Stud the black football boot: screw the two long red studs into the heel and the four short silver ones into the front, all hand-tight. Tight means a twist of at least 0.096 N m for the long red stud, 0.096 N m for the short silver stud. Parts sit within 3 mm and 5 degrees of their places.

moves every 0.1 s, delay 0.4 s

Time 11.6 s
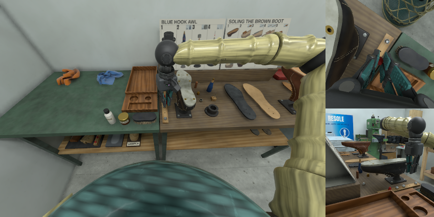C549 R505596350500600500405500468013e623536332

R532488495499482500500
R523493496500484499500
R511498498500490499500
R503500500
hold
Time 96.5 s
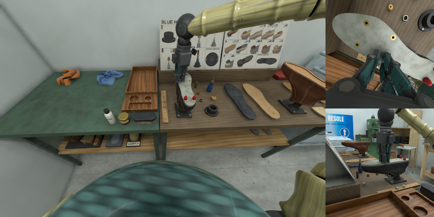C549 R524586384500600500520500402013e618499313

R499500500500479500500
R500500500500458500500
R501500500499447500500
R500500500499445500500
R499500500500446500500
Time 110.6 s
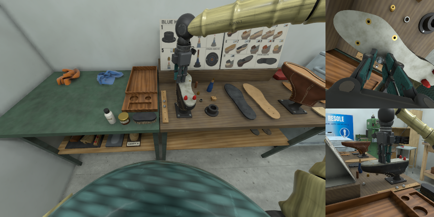C549 R524587383500600500541500409025e620503315

R500501500500448501500
R499500500500448500500
R499500500500448500500
R500500500500448500500
R500500500500448500500e505519507
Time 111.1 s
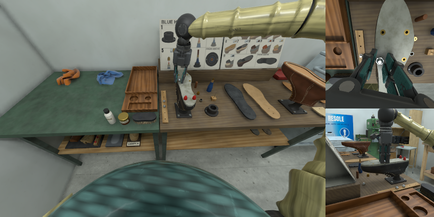C549 R523587383500600500597500475025e625515320

R499500499500448500500
R500501500500448500500
R500500500500448500500
R500500499499448500500e502518507
R499500500500448500500
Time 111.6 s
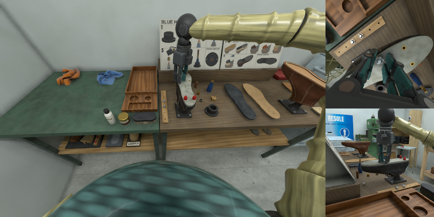C549 R524587384500600500567500575025e628525323

R500501501500448500500
R500499500500447500500
R500500499500448500500e501515505
R500500500500448500500
R499500500500448500500
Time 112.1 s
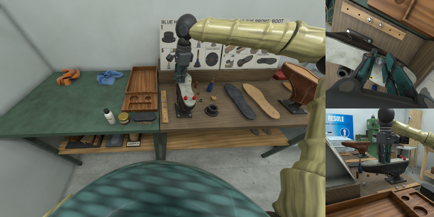C549 R524587383500600500474500596025e630534326

R499500500500448500500
R499500500500448499500e500514505
R500500500500448499500
R500500500500455500500
R500500499500466500500
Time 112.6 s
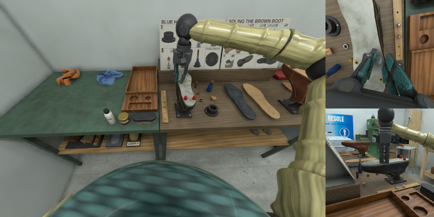C549 R524587383500600500408500539025e631541328

R500500499500480500500
R499500500500492500500
hold
R500500500500501500475
R500500500
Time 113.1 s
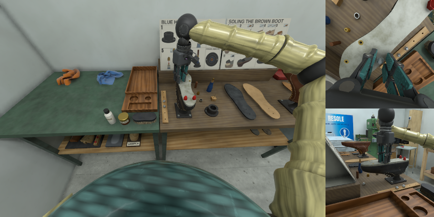C549 R524587383500600500416500446025e631547330

hold
hold
hold
hold
R500500500500522500500e499498500
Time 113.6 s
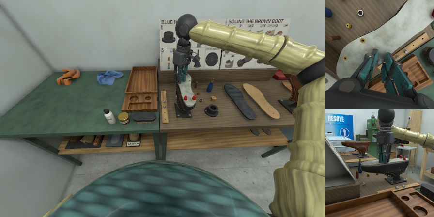C549 R524587383500600500419500441014e631547330

R500500500500544500500
R500500500500551500500
R500500500500552499500e499488497
R500500500500552499500
R500500500500552500500
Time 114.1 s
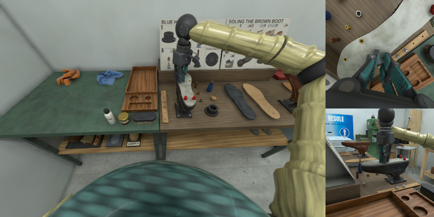C549 R524587383500600500412500452013e631547330

R500500500500552500500
R500500500500552500500e499488496
R500500500500552499500
R500500500500552499500
R500500500500552500500e499487495
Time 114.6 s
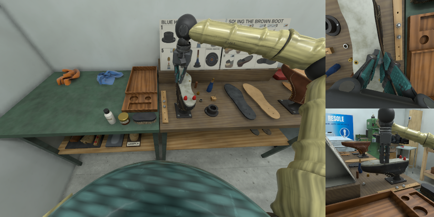C549 R524587383500600500412500547013e631540328

R500500500500552500500
R500500500500552499500
R500500500500552499500e497486495
R500500500500552499500
R500500500500552499500
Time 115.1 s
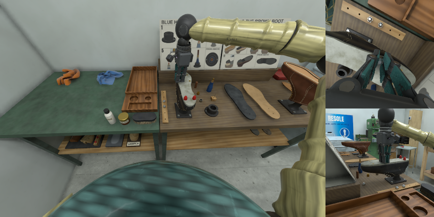C549 R524587384500600500492500600013e630532326

R500500500500552499500
R500500500500552499500e495483494
R500500500500552499500
R500500500500552499500
R500500500500552499500e493481493
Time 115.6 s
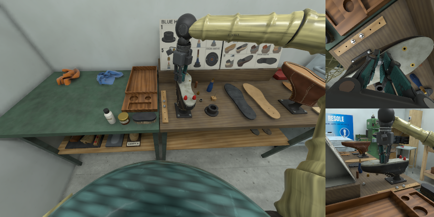C549 R524587383500600500579500561013e628523323

R500500500500550499500
R500500500500539499500
R500500500500526499500
R500500500500513500500
R500500500500505500500
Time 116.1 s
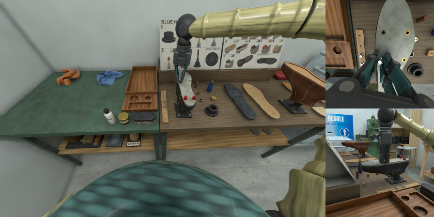C549 R524587384500600500597500477013e625514319

hold
hold
R500500500500502500514
R500500500500502500511
hold
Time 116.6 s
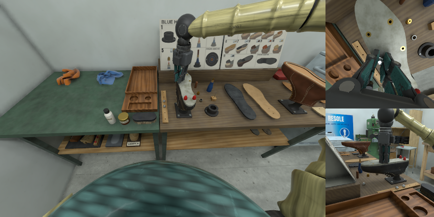C549 R524587383500600500574500433014e623509317

hold
hold
hold
R498489499500496500500
R494480497500492500500
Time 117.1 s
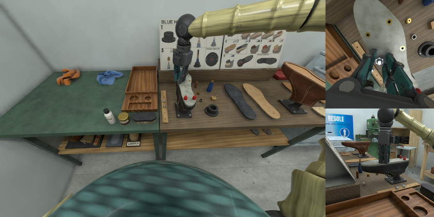C549 R524587383500600500573500431025e622508317

R480487490500488500500e492498505
R465501484500484500500e483501513
R460515482500481500500e479504517
R462523482500480500504e479509519
R473534486500480500500e485516520
R483543492500480500500
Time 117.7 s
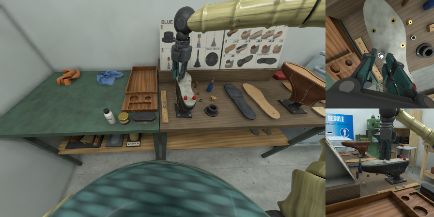C548 R520582382500600500580500440025e621507318

R492545496499480501500
R497540498500481501500
R500531499500482501500
R500522500500484500500
R500512500500491500500
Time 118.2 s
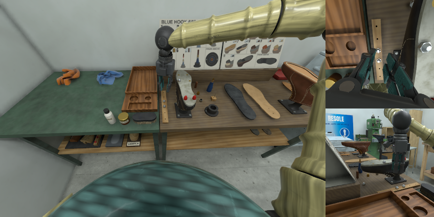C549 R503597373501600500596499473029e611513328

hold
hold
hold
R500507500500499500500
R500513500
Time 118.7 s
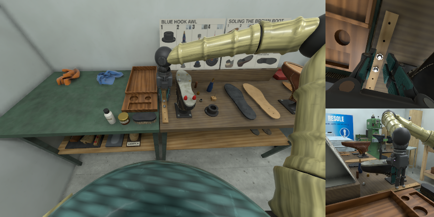C549 R502612373500600500600500503029e611523333

R500514501
R499511501
R499507499
R500504499
hold
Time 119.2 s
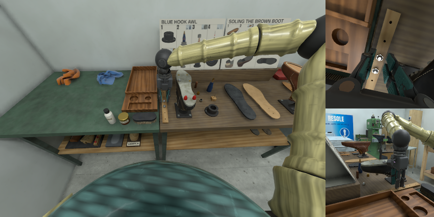C549 R502615373500600500600500504029e611524334

hold
R500500500500500500471
hold
hold
hold
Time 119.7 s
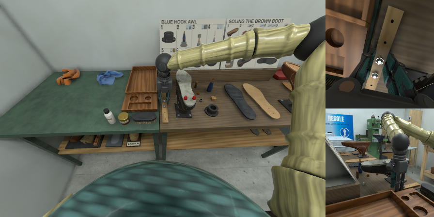C549 R502619373500600500600500504029e611526335

hold
hold
R499491500500492500500
R499481500500481500500e505500498
R500472500500468500500e507502497
R500468500500457500500e507502497
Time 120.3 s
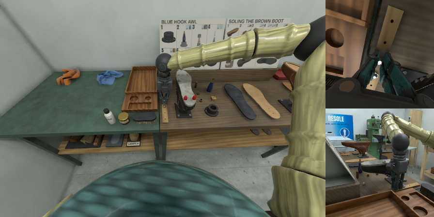C549 R502619373500600500600500504013e611526334

R500465500500451500500e506501497
R500464500500450500500e505501498
R501466502500450500500e504503499
R504468505499450500500e504505500
R508471509499451499500e505507500
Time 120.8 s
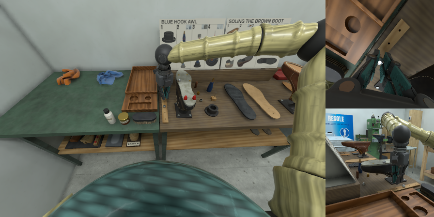C549 R502609373500600500592500540013e614526333

R511475513500453500500
R513481516500454500500
R516485519500454500500
R517489521500454499500
R518492521500454499500
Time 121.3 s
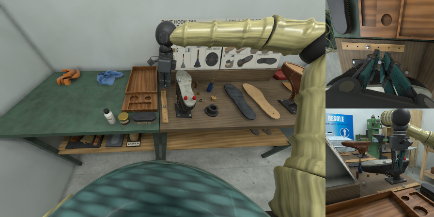C549 R504589375500600500512500599013e617528332

R519494522500455500500e507517503
R519495522500456500500e507516502
R518497521501456500500e505514502
R516496519501456500500e504513502
R515497517500455500500
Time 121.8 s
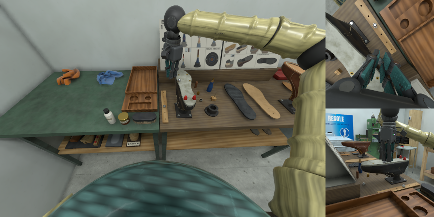C549 R513581386500600500431500572013e621534333

R513499515500453500500
R510500512501455499500
R505500506501472499500
hold
R500500500500499500500
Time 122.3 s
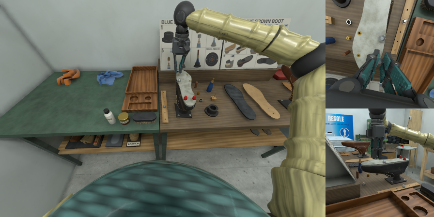C549 R523579397499600500400499496013e624542334

hold
R500501500
R498507499
R497513498
R497514499
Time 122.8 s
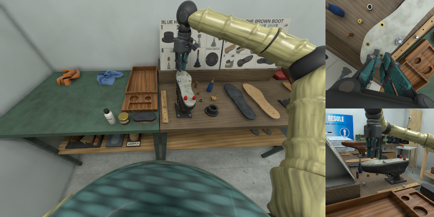C549 R526579400500600500411500455013e624545334

R498511499
R499507499
R500505500
R500503500
R500502500500503500500
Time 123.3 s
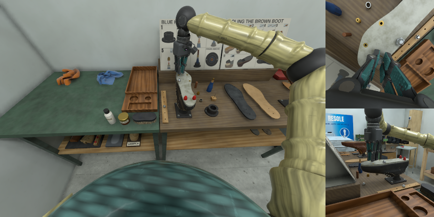C549 R525584400500600500411500455013e625547335

R500501500500521500500e500500500
R500501500500540500500
R500501500500548499500
R500501500500550499500e499491498
R500501500500550500500
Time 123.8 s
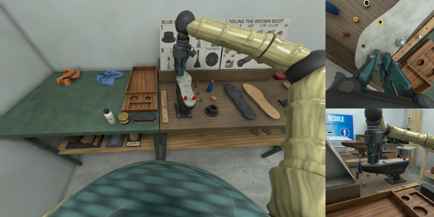C549 R525586400500600500410500456013e625548335

R500501500500550500500
R500501500500551499500e499491498
R500501500500551499500
R500501500500552500500
R500501500500552500500
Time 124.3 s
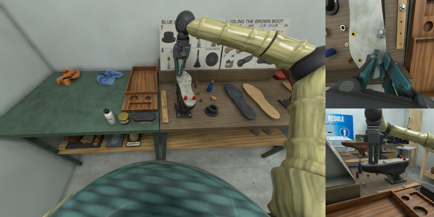C549 R525586400500600500408500540013e625544334

R500501500500552499500e498489497
R500501500500552499500
R500501500500552500500
R500501500500552500500
R500501500500552499500e497489497
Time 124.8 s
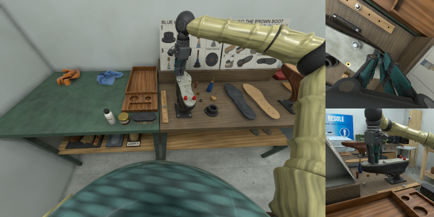C549 R525587400500600500482500598013e624538332

R500501500500552499500
R500501500500553500500
R500501500500553500500
R500501500500552499500
R500501500500552499500e495486496
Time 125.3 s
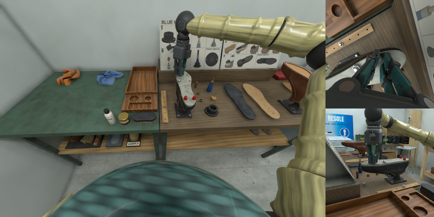C549 R525586400500600500573500568013e623531330

R500501500500552500500
R500501500500552500500
R500501500500552499500
R500501500500552499500
R500501500500552499500e492484495
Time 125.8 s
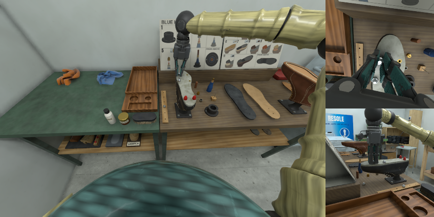C549 R525586400500600500597500475013e621522327

R500501500500546499500
R500501500500536500500
R500501500500524500500
hold
hold
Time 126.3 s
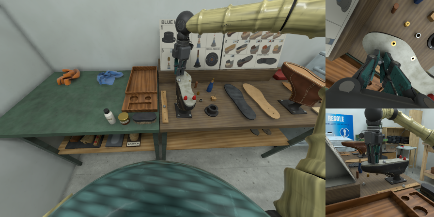C549 R525587400500600500532500405013e618513324

hold
R500501500500500499514
R500501500500500499512
hold
hold
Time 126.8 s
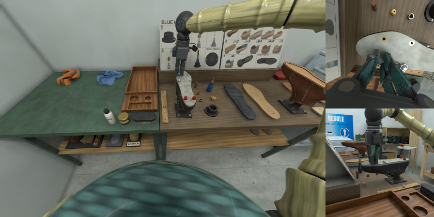C549 R525587400500600501495501400013e616509322

R500499500500488500500
R499499500499467500500
R500500500499452501500
R500500500500448501500
R500500500500448500500e509520507
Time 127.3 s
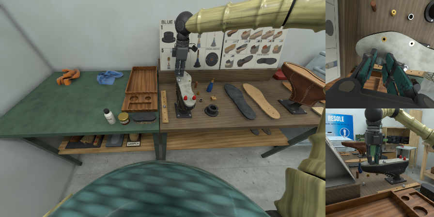C549 R525587400500600500495500400025e615509322

R499500499500448500500
R499500500500448500500
R500500500500448500500
R499500500500448500500
R499500500500448500500e505519506
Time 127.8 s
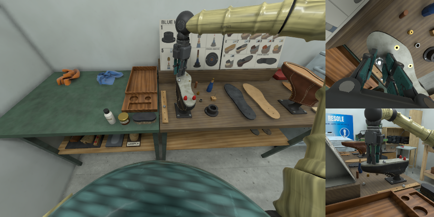C549 R525587400500600500570500429025e619517325

R500500500500448500500
R500500500500448500500
R500499500500448500500
R499500500500448500500
R500501500499448500500e503516505
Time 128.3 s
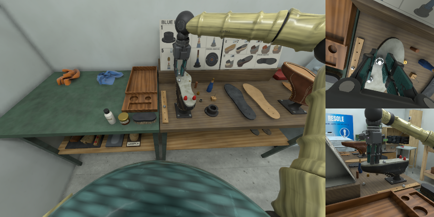C549 R525587400500600500598500520025e622526328

R500500500499448500500
R500500500500448500500
R499499499500448500500
R499500500500448500500
R500500501500448500500e501514504
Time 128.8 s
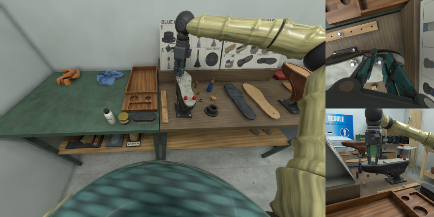C549 R525587400500600500536500593025e624534331

R500500500500449500500
R499500499500450500500
R499499499500451500500
R500500500500450500500e500512504
R500501501500450500500
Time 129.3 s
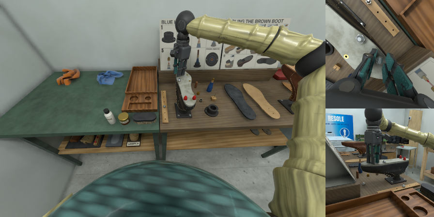C549 R525586400500600500442500581025e625541333

R500500500500452500500
R499500499500460499500
R499499500500470499500
R499500500500483500500
R500500500
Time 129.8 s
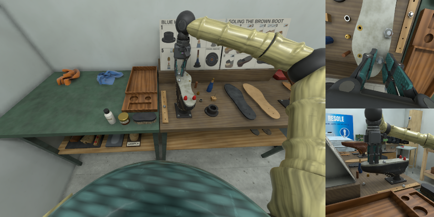C549 R525586400499600500400499509025e625547334

hold
R500500500500500500475
hold
hold
R500499500
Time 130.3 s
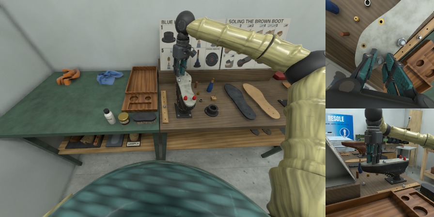C549 R525587400500600500411500454025e625548335

hold
hold
R500499500500521500500e499499500
R500499500500543500500
R500499500500549500500
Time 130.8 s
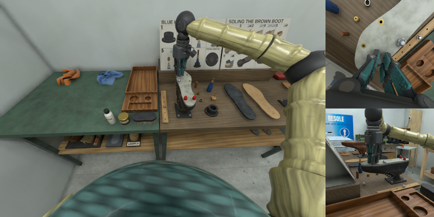C549 R525587400500600500411500454013e625548335

R500499500500549500500e500492498
R500499500500550499500
R500499500500550500500
R500499500500550500500
R500499500500551499500e498490498
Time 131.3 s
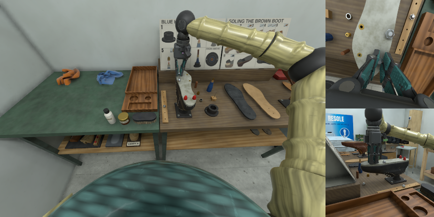C549 R525586400500600500401500512013e625546334

R500499500500552499500
R500499500500552500500
R500499500500552500500
R500499500500552500500e498489497
R500499500500552500500
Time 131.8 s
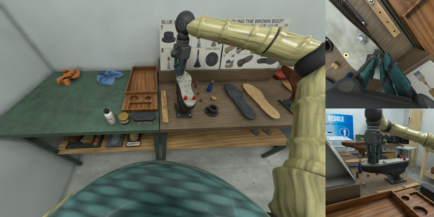C549 R525587400500600500445500583013e625541333

R500499500500552499500
R500499500500553499500e497486496
R500499500500553500500
R500499500500552500500
R500500500500552499500e496486496
